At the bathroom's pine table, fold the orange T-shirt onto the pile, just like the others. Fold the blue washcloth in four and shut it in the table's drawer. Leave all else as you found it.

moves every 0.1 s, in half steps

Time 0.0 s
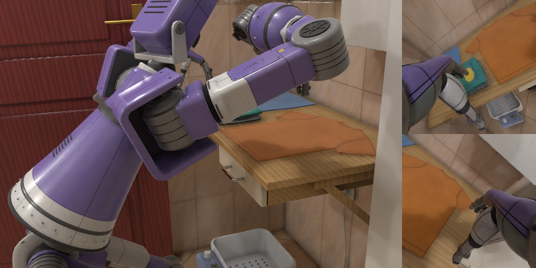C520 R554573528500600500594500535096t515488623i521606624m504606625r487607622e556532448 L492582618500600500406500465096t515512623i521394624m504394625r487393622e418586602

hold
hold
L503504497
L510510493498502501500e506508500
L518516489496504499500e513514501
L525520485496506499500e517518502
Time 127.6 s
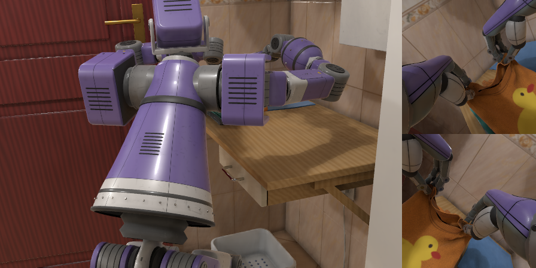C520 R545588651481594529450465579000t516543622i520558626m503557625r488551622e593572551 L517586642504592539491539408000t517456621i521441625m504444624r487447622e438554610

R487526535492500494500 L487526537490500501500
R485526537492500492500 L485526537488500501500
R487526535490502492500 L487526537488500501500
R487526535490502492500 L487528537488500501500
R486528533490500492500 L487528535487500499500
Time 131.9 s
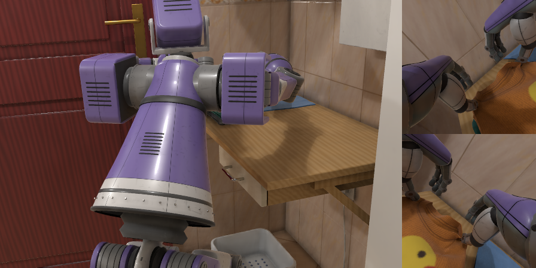C520 R533605682479591535453459579032t515524624i521571625m504571625r488571622e565578575 L505605673500591541499541409033t515477624i521429625m504429625r487429622e432565611

R495500518505500503500 L492502515506498498500
R497500518505500503500 L491500513504498501500
R499490511 L494490510504500501500
R501476502 L499476502
R501466496 L501468498500502500500
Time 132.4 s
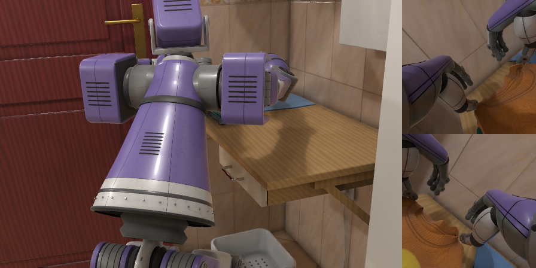C520 R533603685477590537454456577032t515524624i521571625m504571625r488571622e561576577 L504603676500590544500544410033t515477624i521429625m504429625r487429622e431565611

R501466496 L503466495500504500500
R503466495 L503468497500504500500
R503468495 L501470498500504500500e496478499
R501478498 L501478498
R499490498 L499490498
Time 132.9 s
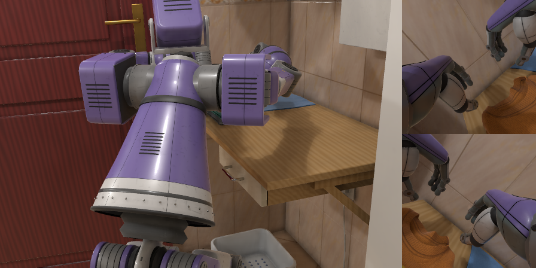C520 R533595684478590538454456577032t515524624i521571625m504571625r488571622e563573576 L504595675501590544498544410033t515477624i521429625m504429625r487429622e430560610

hold
hold
R504498484499504498500t500498500i500501500m500501500r500501500 L499498490498502501500t500502500i500499500m500499500r500499500
R509496466498508499500t500494500i500505500m500505500r500505500 L496496478t500505500i500495500m500495500r500495500
R514494453495508497500e565496463 L494492471496504499500
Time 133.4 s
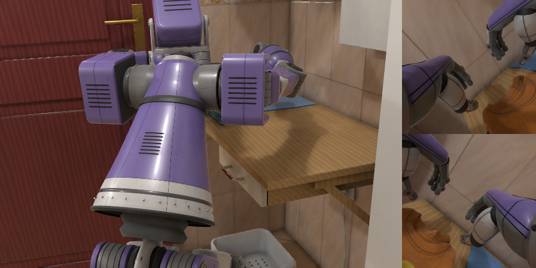C520 R534594681479590537456457579036t515522624i521572625m504572625r488573622e569574573 L504595673501590543497543410036t515479624i521428625m504428625r487427622e429560610

R512494447493508498500 L495492466494504500500
R515492440493510498500 L491492461494506500500
R517492433493512498500 L492492457494506502500
R518490429491514496500 L492492455492506502500e480484495
R518492424491514496500 L491490453492506500500
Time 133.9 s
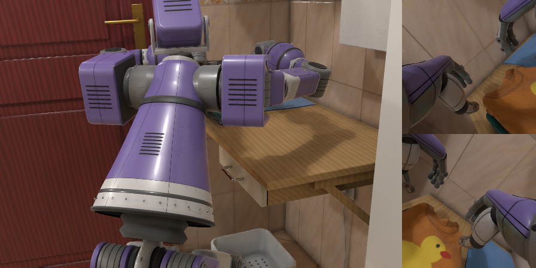C520 R538593664486593534463463586043t515518624i521576625m504576625r487576622e585571561 L502592662503592538492539408043t515482624i521424625m504424625r487424622e423558609

R518490422491514496500 L491490451492508500500
R517494419489516497500 L490494449492508500500
R514498417489518497500 L489498447492510502500
R510506416487522499500e535488453 L489502447494510502500
R507512419487522499500 L490504449494510502500e479492493
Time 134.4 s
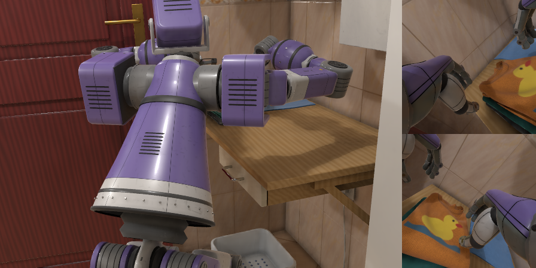C520 R542592642493596528477471593043t515518624i521576625m504576625r488576622e596569548 L499591649506594533484533407043t515482624i521424625m504424625r487424622e416557608

R505512422487522497500 L491506451492510502500
R504510426487520499500 L492504455494510502500
R504510432487520499500 L490506457494510502500
R504508439489518499500 L491504461494510502500
R505506443489516499500 L492504463494508502500
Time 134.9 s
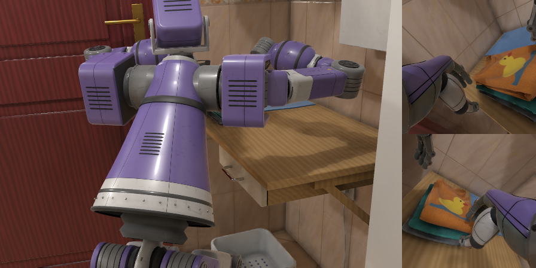C520 R543595623498598520495480598043t515518624i521576625m504576625r488576622e600567539 L497593636507596527475528407043t515482624i521424625m504424625r487424622e411557606

R505508449491514498500 L495504466496508501500
R503506460491512498500 L495504474498506501500
R500504477 L496502485
hold
L502500499498500501500
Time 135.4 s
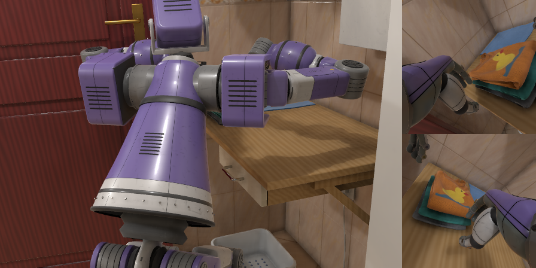C520 R544596614500599514503486599043t515518624i521576625m504576625r488576622e601567536 L495593631508596525471527408043t515482624i521424625m504424625r487424622e409557605

hold
R500500500
B500501499
B496504492
B489510480
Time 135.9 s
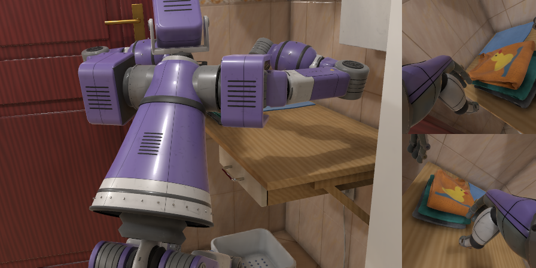C520 R545596613500599514505486599043t515518624i521576625m504576625r488576622e601567535 L497593630508597524470526408043t515482624i521424625m504424625r487424622e409557606

B482518465
B476526452
B471531443
B468534437
B467535434
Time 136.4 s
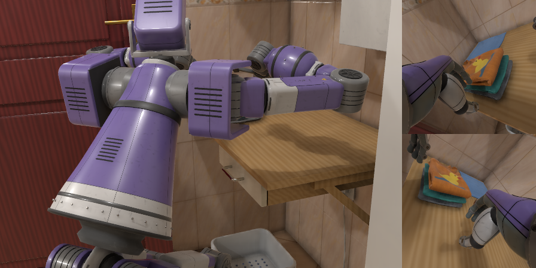C520 R547596588503599514524486596043t515518624i521576625m504576625r488576622e589567504 L503593614512597523452526416043t515482624i521424625m504424625r487424622e413557608

B468535436
B471533440
B474528447
B480521460
B487513474
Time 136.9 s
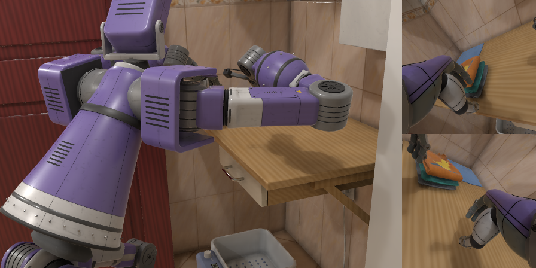C520 R545596565506599513541486590043t515518624i521576625m504576625r488576622e569567472 L506593599517597520437526426043t515482624i521424625m504424625r487424622e417557610

B495505488
B502501492
B508500484
B513501469
B518502455
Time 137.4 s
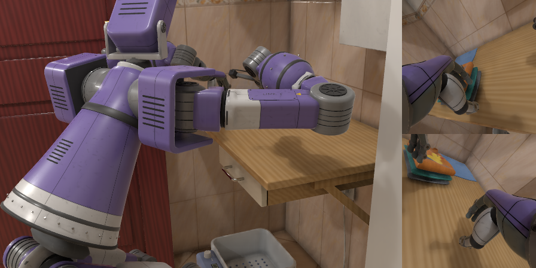C520 R552596560507599513548486587043t515518624i521576625m504576625r488576622e567567466 L516593596518597519432526431043t515482624i521424625m504424625r487424622e425557613

B522502443
B526502434
B529502428
B531502424
B531502423
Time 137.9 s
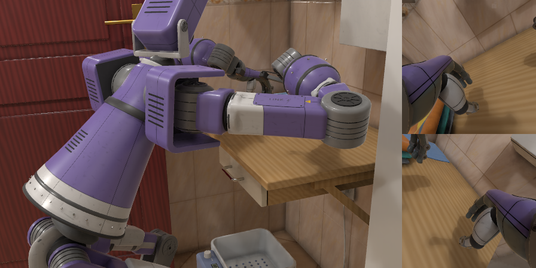C520 R577596540510599510568486572043t515518624i521576625m504576625r488576622e568567446 L551593584522597513417526450043t515482624i521424625m504424625r487424622e465557622

L500500500 B531502423
B529502427
B526502435
B522502445
B518501456
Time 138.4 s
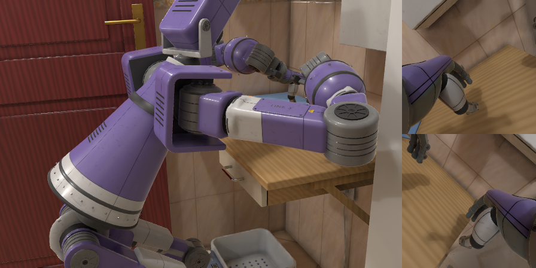C520 R595596516512599508583486554043t515518624i521576625m504576625r488576622e564567425 L581593565524597508408526472043t515482624i521424625m504424625r487424622e509557622

B514501466
B508501480
hold
hold
hold
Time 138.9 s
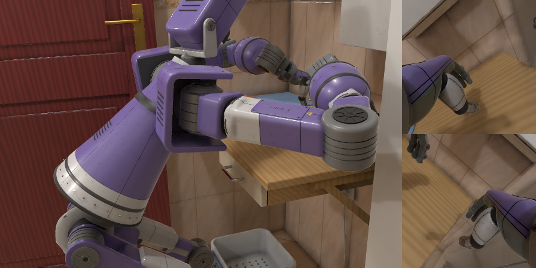C520 R598596510512599507586486549043t515518624i521576625m504576625r488576622e562567420 L586593560525597507406526476043t515482624i521424625m504424625r487424622e520557620

hold
hold
hold
L501502518t500502500i500499500m500499500r500499500
L502506539499500502500t500503500i500497500m500498500r500498500
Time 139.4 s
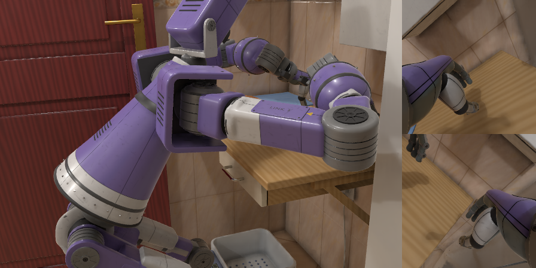C520 R598596510512599507586486549043t515518624i521576625m504576625r488576622e562567420 L587594562525597507406526476044t515483624i521424625m504424625r487423622e519557621

L502508553499500504500t500506500i500494500m500494500r500494500
L504508559499500504500t500502500i500498500m500498500r500498500
L504508565499500504500t500506500i500494500m500494500r500494500
L503508572499498504500t500502500i500498500m500498500r500498500e451504526
L505510579497498505500t500507500i500493500m500493500r500493500e447500525
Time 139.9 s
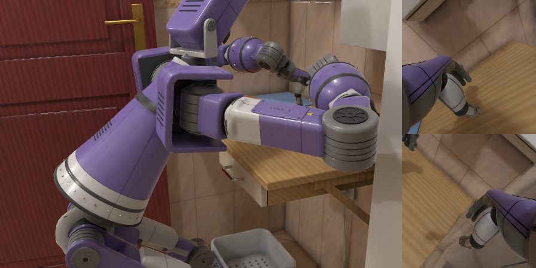C520 R598596510512599507586486549043t515518624i521576625m504576625r488576622e562567420 L588596579520598506405521475056t514489624i521417625m504418625r487417622e507560628

L506510581497500505500t500502500i500499500m500498500r500498500
L505512586499500504500t501507500i500494500m500494500r500493500
L505514592500498506500t501502500i500498500m500498500r500498500
L505512594498498507500t500507500i500493500m500493500r501493500
L506512598497500505500t500502500i500498500m500498500r501499500
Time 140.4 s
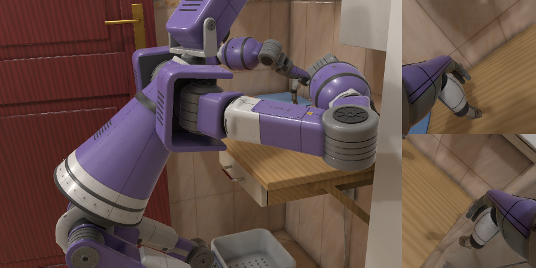C520 R598596510512599507586486549043t515518624i521576625m504576625r488576622e562567420 L589599603515599504404515475070t515496624i521410625m503410625r487410622e495561633

L506514598497500505500t500507500i500493500m501493500r500494500
L505514600500498506500t500502500i500498500m501498500r500498500e477500506
L506514604500498506500t500507500i500493500m500493500r500493500e487496504
L505512602498498507500t500503500i500498500m500498500r500497500e492498502
L502514597t500508500i500493500m500493500r500492500
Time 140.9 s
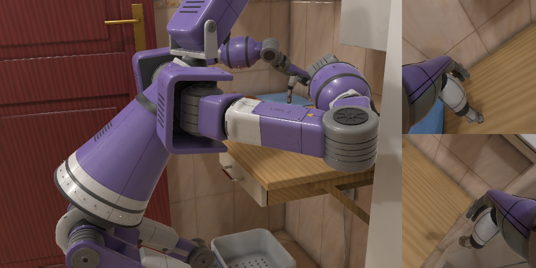C520 R598596510512599507586486549043t515518624i521576625m504576625r488576622e562567420 L591603630509600502404509474084t515503624i522404625m504404625r488403622e489562635

L498520598499498504500t500503500i499498500m500497500r500497500
L495522595499500504500t500507499i500493499m500492500r500493500
L496522590499500504500t500502500i500497500m500496500r500497500
L494522585499498504500t500504499i500495499m500495500r500495500
L496520582501498504500m500498500
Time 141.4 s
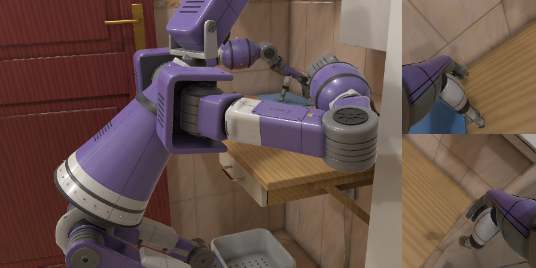C520 R598596510512599507586486549043t515518624i521576625m504576625r488576622e562567420 L590609654504600500404504473096t515509624i521397625m504396625r487395622e491564635

L495518578
L494518570501500502500e525504493
L494522560499500502500e525502491
L494530552
L493536541
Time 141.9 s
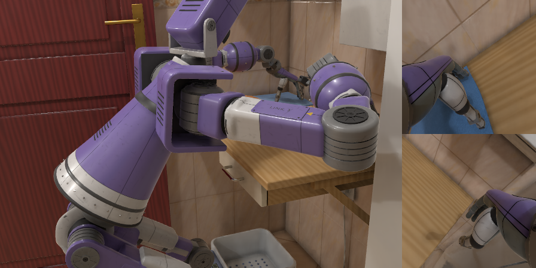C520 R598596510512599507586486549043t515518624i521576625m504576625r488576622e562567420 L588615670502600500404502473096t515510624i521398625m504395625r487394622e497566633

L494530531
L495520518502498501500
L498508507
hold
hold
hold
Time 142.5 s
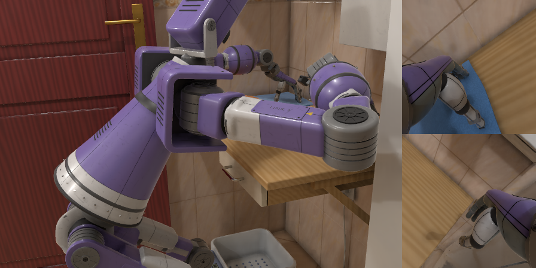C520 R598596510512599507586486549043t515518624i521576625m504576625r488576622e562567420 L587619674502600501404502472096t515510624i521398625m504395625r487394622e499568632

L500504500
L501508502500502500500
L501508502
L500506500
L500506500
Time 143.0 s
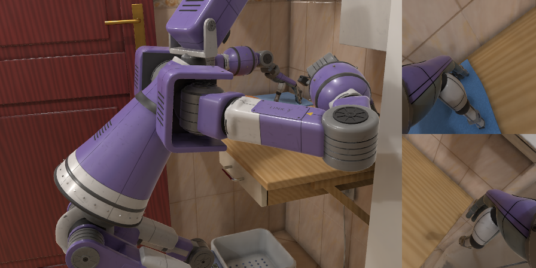C520 R598596510512599507586486549043t515518624i521576625m504576625r488576622e562567420 L588620674502600501404502473096t515510624i521398625m504395625r487394622e499569632

L500506500
L500506500
hold
L500504500
L500506500
Lt501500500
L500500500
hold
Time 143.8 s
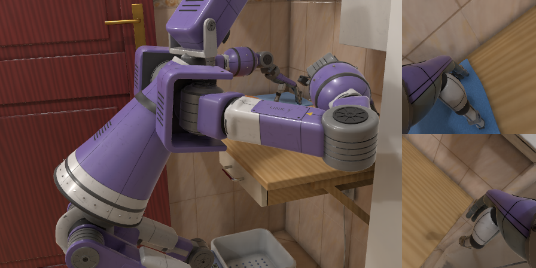C520 R598596510512599507586486549043t515518624i521576625m504576625r488576622e562567420 L588621674502600501404502473096t515511623i521398625m504395625r487394622e500569631

L500502500
Lt501500500
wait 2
L498502501
L498502501499498502500
L498504501
L500504494499500502500
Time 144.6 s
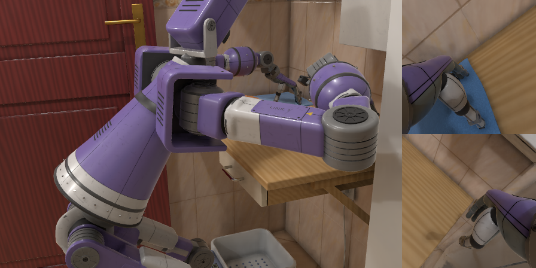C520 R598596510512599507586486549043t515518624i521576625m504576625r488576622e562567420 L587621674501600500404501472096t515511623i521398625m504395625r487394622e500569631

L504504484
L508504475t501500499i500497499
L511504466
L513504457i501497499
L516502452t501499500
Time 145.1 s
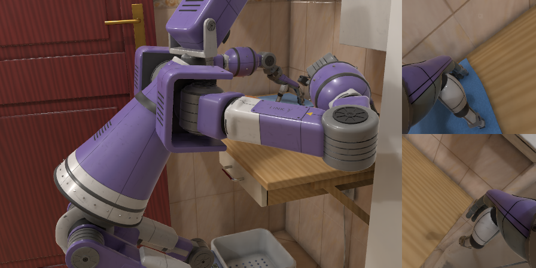C520 R598596510512599507586486549043t515518624i521576625m504576625r488576622e562567420 L589621667501600500404501472096t516510623i521396625m504394625r487394622e498569632

L517502448t501497501i501498499
L519502443t500497502
L519502441t499499501
L519502441t499501500m501501500
L519502441t500502499e506492498
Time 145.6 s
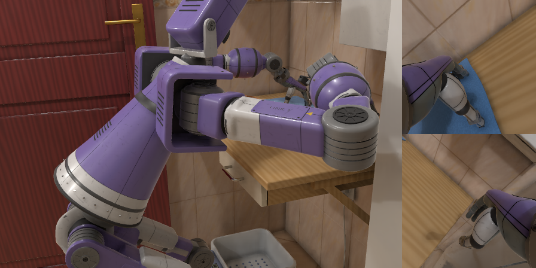C520 R598596510512599507586486549043t515518624i521576625m504576625r488576622e562567420 L594621653501600500404501472096t515509624i521398625m504395625r488394622e497568632

L519502443i500495498m501502500
L517502448
L516502452t501500500
L510502470t501499500i500495498
Lt501498500
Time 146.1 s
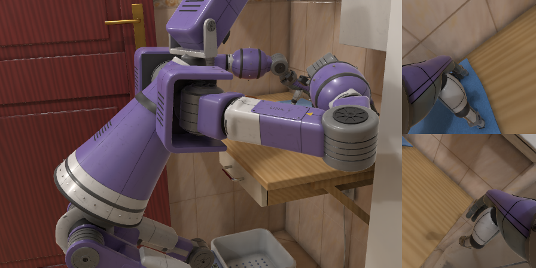C520 R598596510512599507586486549043t515518624i521576625m504576625r488576622e562567420 L597621641501600500404501472096t515510623i521397625m504396625r488394622e499567632

Lt501497500i501495498m500500501
Lt500497501
hold
Li500497499
Li500499500
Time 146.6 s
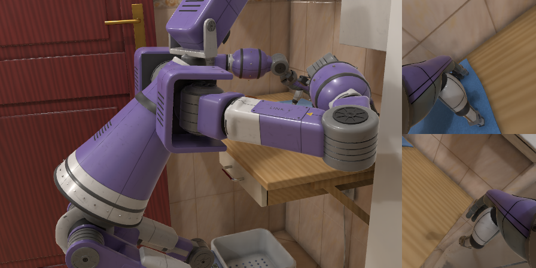C520 R598596510512599507586486549043t515518624i521576625m504576625r488576622e562567420 L598621641501600500404501472096t516507624i521395624m504396625r488394622e499567632

Lt500499500
L503504489500500500500i500501500
L508504475
L512504461
L512504455m501500500
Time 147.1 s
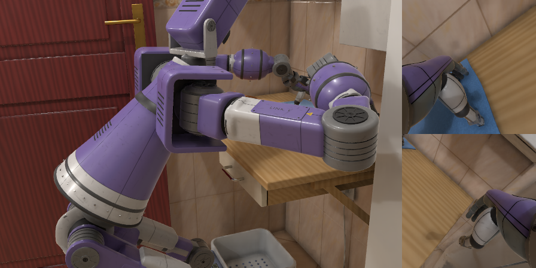C520 R598596510512599507586486549043t515518624i521576625m504576625r488576622e562567420 L599621635501600500404501472096t515507624i521395624m504395625r488394622e500568631

L513504451
L516504444e519496493
L518504439t501500500e522494490
L520504436
L521504432t502500500
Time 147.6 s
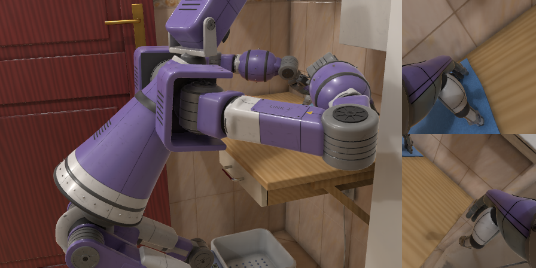C520 R598596510512599507586486549043t515518624i521576625m504576625r488576622e562567420 L603621620501600500404501472096t515507624i521395624m504395625r488394622e505567629

L520504430m500501500
L521502428
L522502423
L523504425m501501500e538496479
L523504425
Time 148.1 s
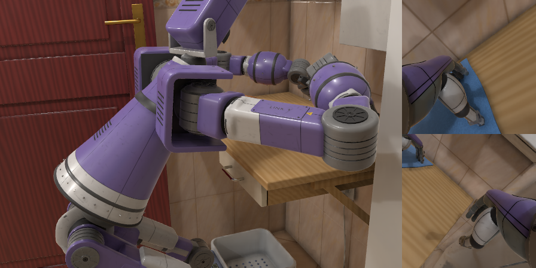C520 R598596510512599507586486549043t515518624i521576625m504576625r488576622e562567420 L609621602501600500404501472096t516507624i521395624m504395625r488394622e514567624

L523502425
L521502428
L520502430m500501501
L519502433
L519502434e537496467
